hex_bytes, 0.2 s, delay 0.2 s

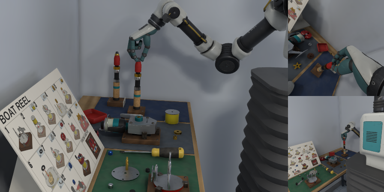R -8 296 1405, -1 100 0, -99 -1 -11, 7, tips 15 35 124, 24 57 125, 6 57 125, -10 40 65, -21 39 58. Base. Camera 1334, 1 31 95, 100 -4 0

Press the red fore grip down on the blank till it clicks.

800800800800800800B437FF7D98007FF8417FF7FF8738038017FF80E800800800800800800
